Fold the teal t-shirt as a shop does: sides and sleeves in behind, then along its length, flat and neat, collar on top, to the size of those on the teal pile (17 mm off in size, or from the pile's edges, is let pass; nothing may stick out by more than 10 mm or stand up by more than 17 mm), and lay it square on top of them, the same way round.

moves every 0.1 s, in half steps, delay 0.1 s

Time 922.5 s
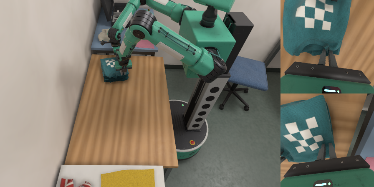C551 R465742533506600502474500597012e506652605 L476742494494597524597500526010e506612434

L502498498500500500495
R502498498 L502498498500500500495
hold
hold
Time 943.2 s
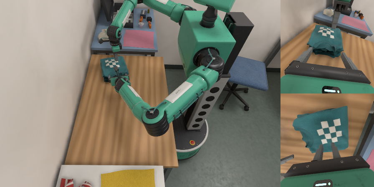C551 R464727514503600501474500597028e500644595 L467732474477547585597500526100e522674351

R478496513500500500503
R490498506
hold
hold
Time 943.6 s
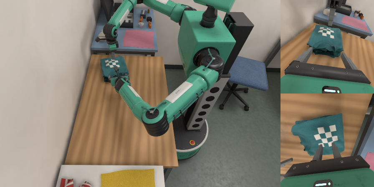C551 R459726517504600501474500597031e500645595 L467732474477547585597500526100e522674351

hold
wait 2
R510490508500500502508 L508494496
R519482515500500502524 L516488489498500498505
R529470525 L525480481
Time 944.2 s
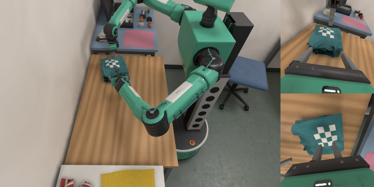C551 R460725518503600501474500596045e501644596 L468731473477547585597500526102e522673351

R537464531500500502519 L531476477498500500503
R545462536 L535476475496500500500
R547464540500500500510e540480549 L539474475
R550466544498500500500 L539474475496500498500
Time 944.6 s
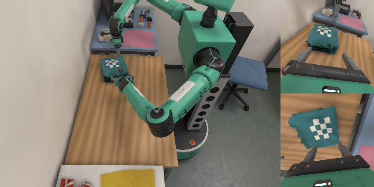C551 R467718524502600501474500596083e507641603 L474726468477549584597500526108e526666347

R550470546500500500506 L541474475496500498500
R552472546500500500500 L541472475494500498500
R552474546500500500506 L543474474494500498500
R552474546 L543472474494500498500
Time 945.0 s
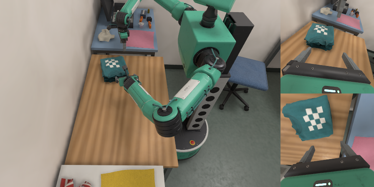C551 R478713534501600500474500597096e517639614 L482721463478552583597500526108e531657342

R552476548500500502506 L543472476e531470481
R554480548 L541472477496500500500e533474481
R554482548500500500505 L543474476494500498500e533474483
R550484548 L541476481e533474481
